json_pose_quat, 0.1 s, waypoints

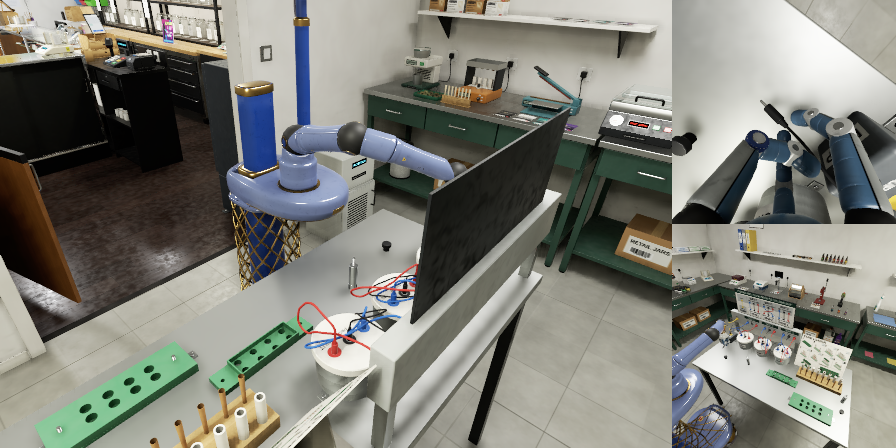R 586 125 31, -11 1 -99, 99 0 -11, 26, tips 0 28 101, 15 9 146, -15 9 146. Base. Camera 1104 -984 794, -56 65 -51, 75 66 2
{"arm": {"position": [0.586, 0.125, 0.031], "rotation": [0.043, -0.704, -0.708, 0.036], "gripper": 0.026, "thumb": [0.000, 0.028, 0.101], "index": [0.015, 0.009, 0.146], "middle": [-0.015, 0.009, 0.146]}, "base": [0.000, 0.000, 0.000]}

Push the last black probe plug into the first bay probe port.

{"arm": {"position": [0.584, 0.125, 0.030], "thumb": [0.000, 0.028, 0.102]}}
